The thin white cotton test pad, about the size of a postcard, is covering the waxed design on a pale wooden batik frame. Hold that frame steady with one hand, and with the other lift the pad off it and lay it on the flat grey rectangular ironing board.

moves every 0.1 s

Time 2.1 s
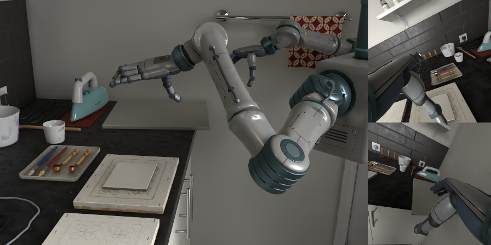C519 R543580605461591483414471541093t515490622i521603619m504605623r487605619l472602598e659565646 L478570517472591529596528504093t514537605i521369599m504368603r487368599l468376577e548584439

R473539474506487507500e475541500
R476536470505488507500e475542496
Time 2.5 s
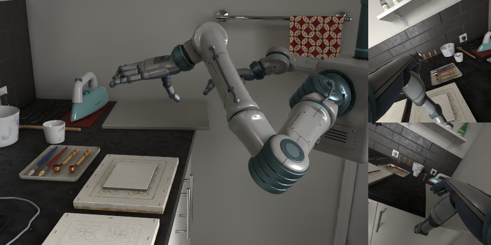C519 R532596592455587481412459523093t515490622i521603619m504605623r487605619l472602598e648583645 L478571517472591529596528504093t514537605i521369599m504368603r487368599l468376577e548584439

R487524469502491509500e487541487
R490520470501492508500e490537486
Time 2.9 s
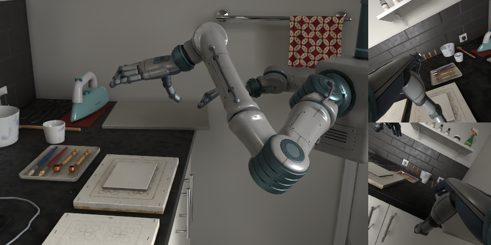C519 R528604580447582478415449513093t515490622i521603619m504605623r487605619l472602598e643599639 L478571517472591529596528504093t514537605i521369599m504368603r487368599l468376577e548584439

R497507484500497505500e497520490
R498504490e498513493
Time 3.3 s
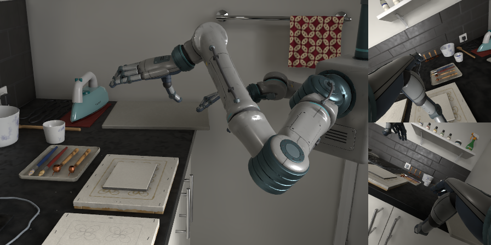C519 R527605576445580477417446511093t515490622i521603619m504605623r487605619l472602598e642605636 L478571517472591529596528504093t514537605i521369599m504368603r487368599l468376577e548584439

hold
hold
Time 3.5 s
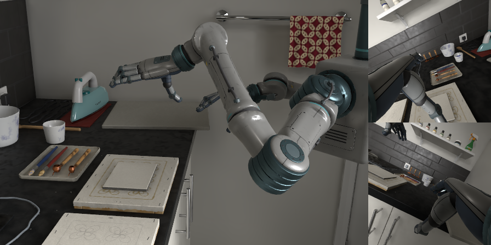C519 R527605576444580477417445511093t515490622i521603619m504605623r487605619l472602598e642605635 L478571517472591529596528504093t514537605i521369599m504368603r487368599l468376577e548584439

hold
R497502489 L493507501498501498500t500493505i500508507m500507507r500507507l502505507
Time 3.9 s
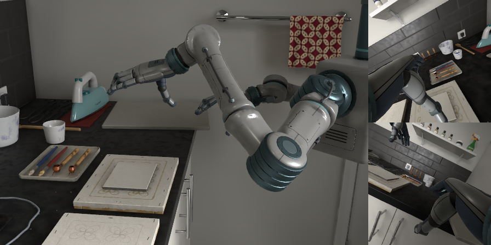C519 R525606570444580477417445511093t515490622i521603619m504605623r487605619l472602598e638606634 L475575517477594525597524500093t515530611i521378607m504376611r487376607l470382584e546583439

R485508456501500501500e466513477 L483535492490505493500i500503501m500502500r500506505l502504505
R484509452e465513473 L489538486489506492500t500501500i500503502m500503502r500503503l501503503
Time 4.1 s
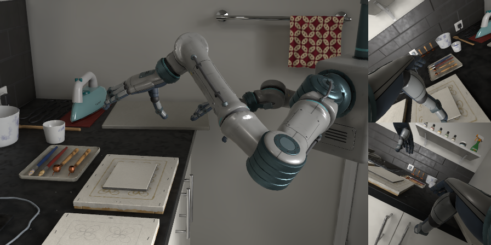C519 R521608559444579477417445511093t515490622i521603619m504605623r487605619l472602598e630609629 L471584515484597518598518494093t515526614i521380607m504377611r487378609l471384587e546582439

R485509452502500501500e465511471 L494539483489506492500t500499501r500503502
R485510452502500502500e467509469 L497539483489506492500t500493504i500502502m500502502
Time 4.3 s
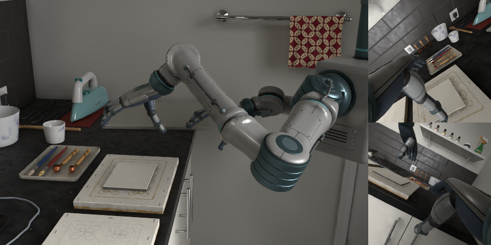C519 R517610548443579478418444510093t515490622i521603619m504605623r487605619l472602598e622612622 L471593511490599510599511488093t515526614i521382609m504380613r487380611l471386588e548582438

R485511453501500502500e471509467 L499538484489506492500t500481509i500508504m500505502
R485512454501500501500e474507465 L499535486490505493500t500499500i500501500m500501500
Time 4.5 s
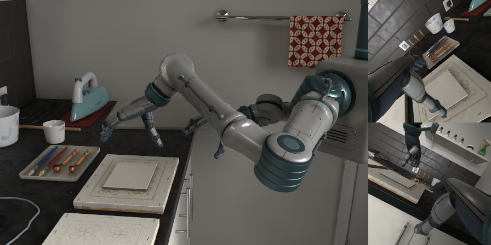C519 R514613538442579479418443510093t515490622i521603619m504605623r487605619l472602598e616614615 L471601507497600502598504483093t515516620i521385611m504382614r487381611l471386589e549582437

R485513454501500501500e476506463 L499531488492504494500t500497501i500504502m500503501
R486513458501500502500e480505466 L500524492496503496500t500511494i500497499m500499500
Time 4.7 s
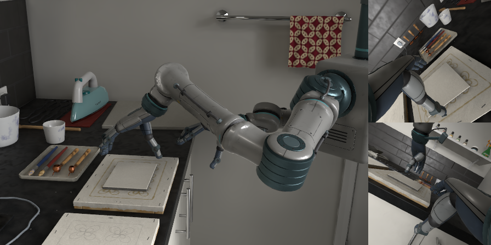C519 R510616528442579480419442510093t515490622i521603619m504605623r487605619l472602598e610615607 L471607504501600497598498480093t515518618i521385611m504382614r487381610l471386589e550582437

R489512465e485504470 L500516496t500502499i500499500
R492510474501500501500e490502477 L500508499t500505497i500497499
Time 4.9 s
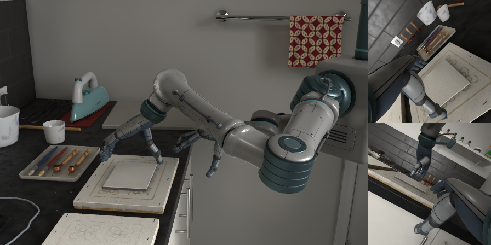C519 R508618521441578480419442509093t515490622i521603619m504605623r487605619l472602598e607616600 L470610504502600497598498479093t515522617i521384611m504381614r487381610l471386589e551582437

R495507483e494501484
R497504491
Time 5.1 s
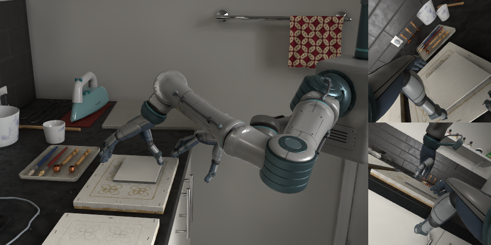C519 R507620518441578481420441509093t515490622i521603619m504605623r487605619l472602598e605616596 L471611504501600497598498479093t515523616i521383610m504381614r487381610l471386589e551583436

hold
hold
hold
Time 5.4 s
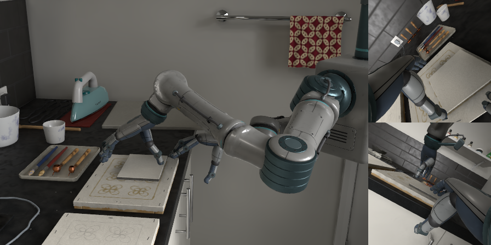C519 R507620517441578480420441509093t515490622i521603619m504605623r487605619l472602598e605616595 L471611504501600497598498479093t515523615i521383610m504381614r487381610l471386589e551583436

hold
R501502510 L503500509
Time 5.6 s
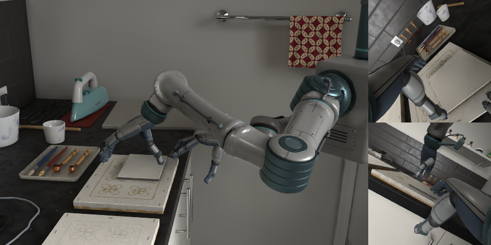C519 R507620518441578480420441509093t515490622i521603619m504605623r487605619l472602598e605616596 L471611504501600497598498480093t515523615i521383610m504381614r487381610l471386589e551583436

R502505517500500499500 L507501519499499500500
R502510516 L510504526
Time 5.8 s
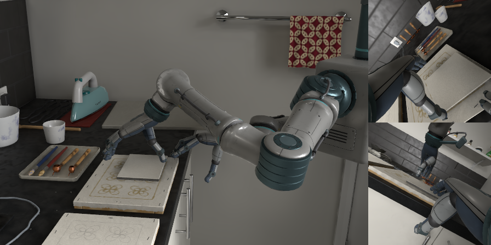C519 R507622522441579480419442509093t515490622i521603619m504605623r487605619l472602598e606616599 L473611509501600496598498480093t515523615i521383610m504381614r487381610l471386589e549581437

R501514511e509507504 L511507528
R500515504500501500500 L509510522500500501500
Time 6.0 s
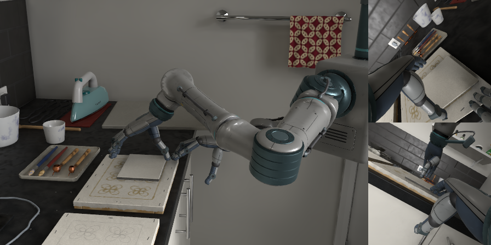C519 R508625524441579480419442509093t515490622i521603619m504605623r487605619l472602598e608617600 L475613515501600496598498480093t515523615i521383610m504381614r487381610l471386589e546580439

R500513500 L506513514
R500511499 L503515507
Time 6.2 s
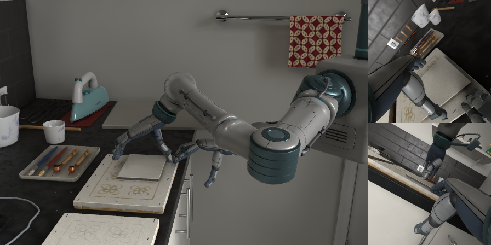C519 R508627524440578481420441510093t515490622i521603619m504607622r487608619l472602598e609619599 L476616518501600496598499480093t515523615i521383610m504381614r487381610l471386589e545580439

R500508500 L501514502
R499507501r500497501 L499512500
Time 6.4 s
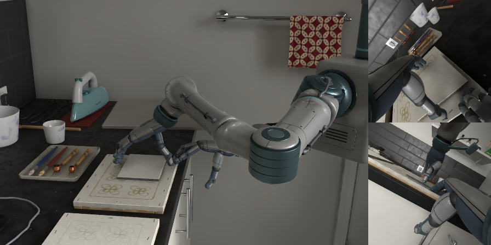C519 R508627524440578481420440510093t515490622i521603619m504609622r488609618l472602598e610619599 L476619518500600496598499480093t515523615i521383610m504381614r487381610l471386589e545580439

Rm500495501r500495502 L499510499t500497501i500507504m500505504r500504504l500505504
Rm500494502r500494502 L499506500t500488506i500512508m500511508r500510507l500510508
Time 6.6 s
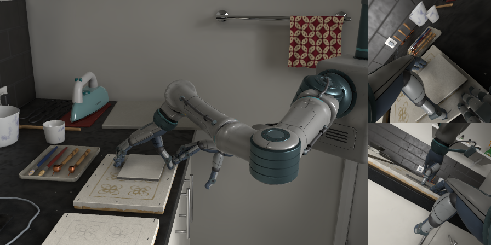C519 R508627524440577481420440509093t515490622i521603619m504609622r488609618l472602598e610619600 L476620518500600496598499480093t515522616i521386612m504383616r487382612l471388591e545580439

Rm499493502r500493503 L499504500i500512507m500512507r500511507l500510508
Rm499492502 Lt500490505i500506504m500513506r500514506l500510507
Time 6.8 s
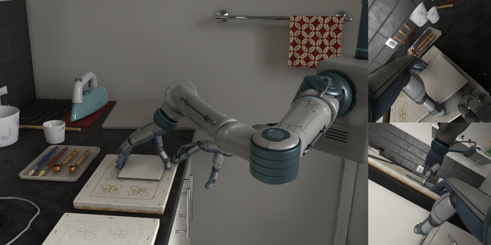C519 R508627524439577481421440509093t515490622i521603619m504609622r488609618l472602598e610619600 L476620518500600496598500480093t515517619i521392617m504387620r487390617l471395596e545580439

Rr499492503 Lt500494503i500496497m500509504r500506503l500504503
Rm499491502r499494502 Lt500499501m500508503r500504502l500503502
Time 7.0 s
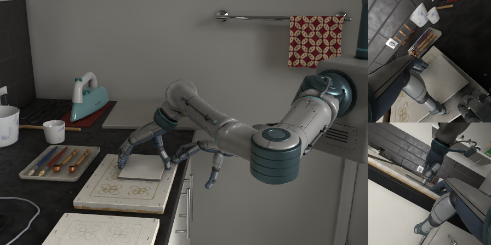C519 R508627524439577481421440509093t515490622i521603619m504609622r488609618l472602598e610619600 L476620518499600496598500480093t515516620i521390616m503388621r487395619l471399598e545580439

Rm499490502 L500506499500499498500t500508495m501509502l500502501
Rr499491503 Lt500505497i500502501m501505501r500501500
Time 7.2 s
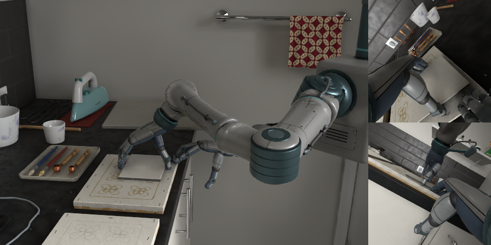C519 R508627524439577481421440509093t515490622i521603619m504608622r488609618l472602598e610619600 L476620518499600496598500481093t515519618i521387614m504389621r487395620l472400599e545580439

Rm499490502 L500506499t500490502i500507503m500506501
R499506500m499489502r499490503 Lt500482505i500509504m500508502r500501500
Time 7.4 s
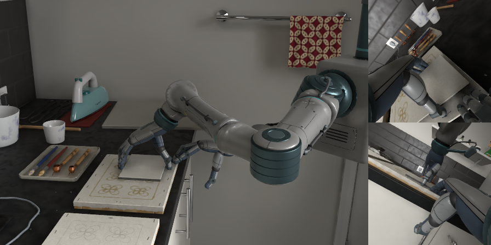C519 R508627524439577481421440509093t515490622i521603619m504608622r487608618l472602598e610619600 L476620518499600496598500481093t515518619i521391616m504388620r487395619l472401599e545580439

Lt500480505i500508503m500509502r500503501
Rm500488502r500490503
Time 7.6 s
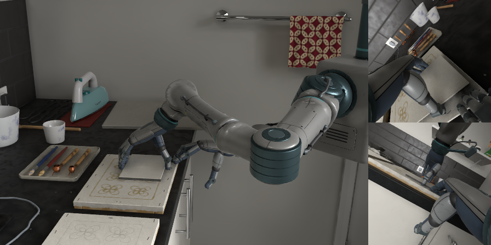C519 R508627524439577481421440509093t515490622i521603619m504607622r487608618l472602598e610619600 L476620518500600496598500481093t515515620i521393617m504389621r487395619l472401599e545580439

Rr500489503
Rm500488502 Lt501486503i500505502
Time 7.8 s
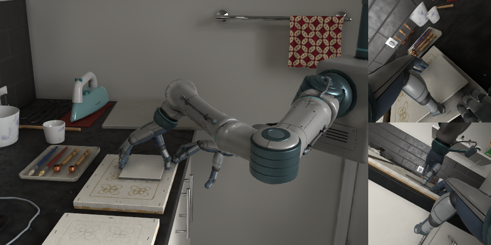C519 R508627524439577481421440509093t515490622i521603619m504607622r487607619l472602598e610619600 L476619518500600496598499481093t515513620i521393617m504390621r487395619l472401599e545580439

Rm500487502r500489504 Li500506502r500503501
L499505499
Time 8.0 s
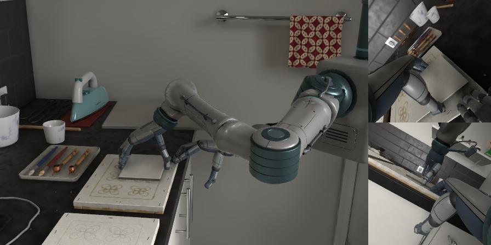C519 R508627524439577481421440509093t515490622i521603619m504607622r487607619l472602598e610619600 L476619518501600496598499481093t515512621i521393617m504391621r487395619l472401599e545580439

Rr500489504 L499503499
Rm500487502 L499501499t499490502i500507502r500504501
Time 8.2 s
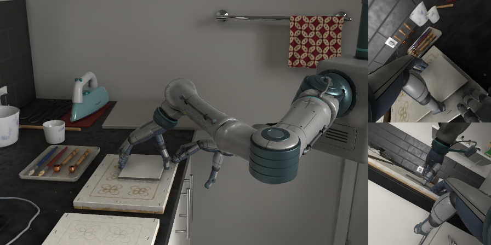C519 R508627524439577481421440509093t515490622i521603619m504606623r487606619l472602598e610619600 L476619518501600496598499481093t516511621i521392617m504392621r487395619l472401599e545580439

Rr500490503 L499499499
L499495500
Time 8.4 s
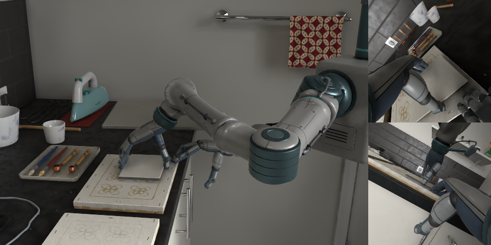C519 R508627524439577481421440509093t515490622i521603619m504606623r487606619l472602598e610619600 L476619518501600496598498481093t516511621i521393617m504394622r487395619l472401599e545580439

L499490500m500503501r501505502
Rr500489503 L499483500
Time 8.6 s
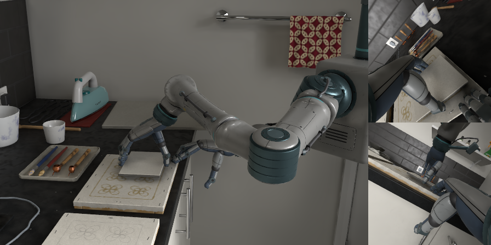C519 R508627524439577481421440509093t515490622i521603619m504605623r487606619l472602598e610619600 L476616518501600496598498481093t516511621i521393617m504394622r488396620l472401599e545580439

L499478500
Rm500487502 L499476500
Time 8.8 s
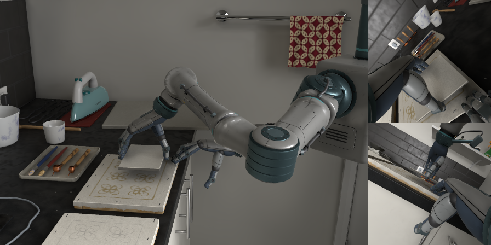C519 R508627524439577481421439509093t515490622i521603619m504605623r487606619l472602598e610619600 L476611518501600496598498481093t516511621i521393617m504394622r488396620l472401599e544579440

L499479500t498491501i500507502r500503501
L499487500
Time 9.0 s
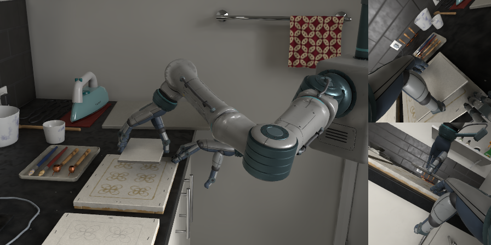C519 R507627524439577481421439509093t515490622i521603619m504605623r488606619l472602598e610619600 L476606518501600496598498481093t515511621i521393617m504394622r488396620l472401599e543578440

hold
Rm499488502
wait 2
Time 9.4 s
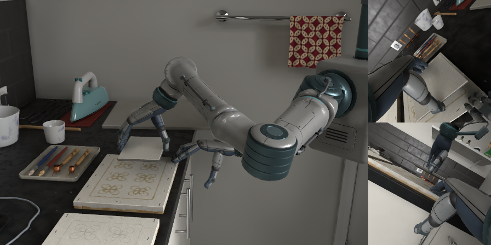C519 R507627524439577481421439509093t515490622i521603619m504605623r487605619l472602598e610619600 L476606518501600496598498481093t515511622i521393617m504393622r488395620l472401599e543578440

hold
L499501500
L498502500
hold
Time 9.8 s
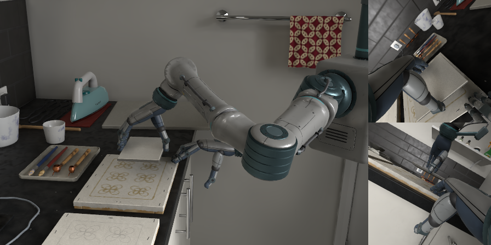C519 R507627524439577481421439509093t515490622i521603619m504605623r487605619l472602598e610619600 L476606518501600496598498481093t515511622i521393617m504393622r488395620l472401599e543578440

hold
Lt497492501i500508503r500504501
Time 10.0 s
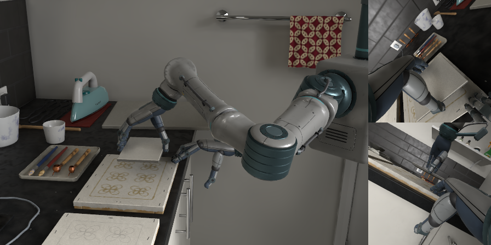C519 R507627524439577481421439509093t515490622i521603619m504605623r487605619l472602598e610619600 L476606518501600496598498481093t515511622i521393617m504393622r488395620l472401599e543578440

hold
L500499506500501500500
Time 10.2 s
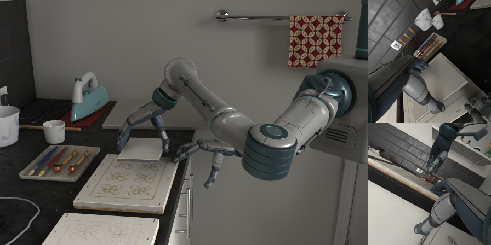C519 R507627524439577481421439509093t515490622i521603619m504605623r487605619l472602598e610619600 L476606518501600496598498481093t514511621i521393617m504393622r487395620l472401599e543578440

L500496516500503500500t499492501r501505502
Rm500488502 L500494529500504500500
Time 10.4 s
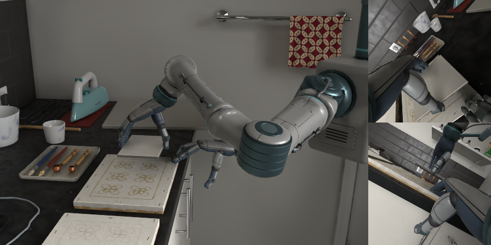C519 R507627524439577481421439509093t515490622i521603619m504605623r487605619l472602598e610619600 L476605523501600496598498478093t514511621i521393617m504393622r488395620l472401599e541577442

L501493541500506500500
L501493549500507500500
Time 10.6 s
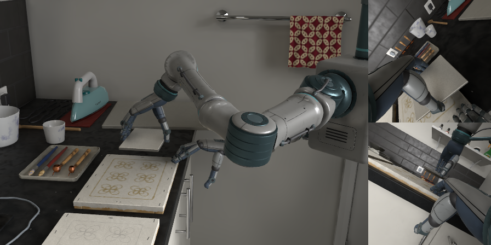C519 R507627524439577482421439509093t515490622i521603619m504605623r487605619l472602598e610619600 L477603533501600496596498473093t515511621i521393617m504394622r488396620l472401599e535574446

L501494551500508500500
L501496551500508500500
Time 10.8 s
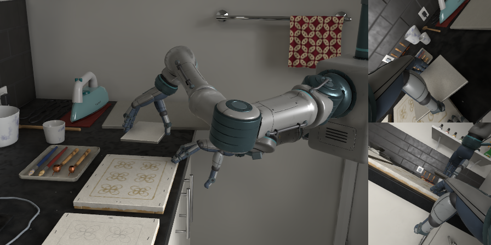C519 R507627524439577481421439509093t515490622i521603619m504605623r487605619l472602598e610619600 L477602544500600495595498468093t515511622i521393617m504394622r488396620l472401599e528570453

L502497551500508500500
L502498551501507500500
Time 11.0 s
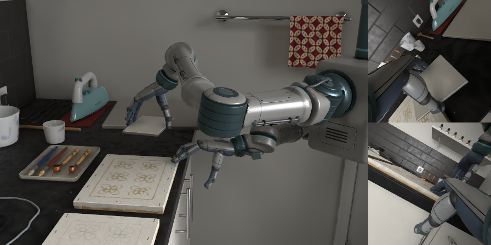C519 R507627524439577482421439509093t515490622i521603619m504605623r487605619l472602598e610619600 L478601555500600495593498462093t515511622i521393617m504394622r488396620l472401599e522566461

L501499550501507500500
L501500551501508500500
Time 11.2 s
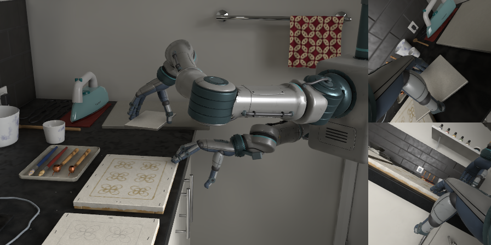C519 R507627524439577482421439509093t515490622i521603619m504605623r487605619l472602598e610619600 L479601567500600495590498457093t515511622i521393617m504394622r488396620l472401599e517562469

L501502550500508500500
Rm500488501 L502502551500507500500
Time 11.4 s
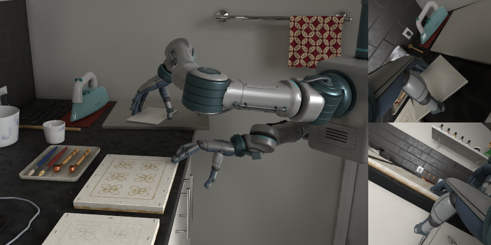C519 R507627524439577482421439509093t515490622i521603619m504605623r487605619l472602598e610619600 L479602578500600495588497452093t515511622i521393617m504394622r488396620l472401599e514559479

L501503550501507500500e490497543
L501504551501508500500t500492501i500509503r500505501
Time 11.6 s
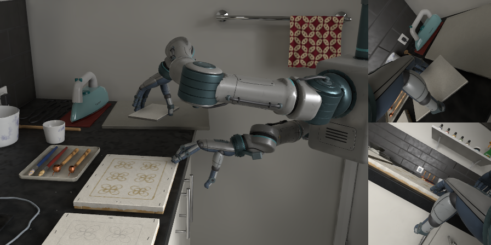C519 R507627524439577481421439509093t515490622i521603619m504605623r488606619l472602598e610619600 L480602589500600495585497447093t515511622i521393617m504394622r488396620l472401599e512557488

L501505550501508501500
L501505551501508501500
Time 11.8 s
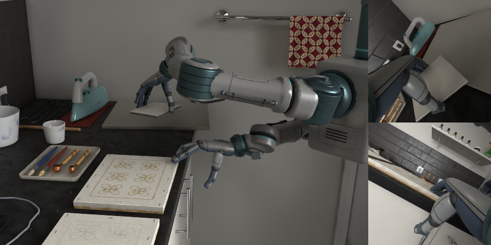C519 R507627524439577482421439509093t515490622i521603619m504605623r488605619l472602598e610619600 L480603601499600495581498442093t516511622i521394618m504394622r488396620l472401599e511557498

L501506549501507500500
L501508550501507500500
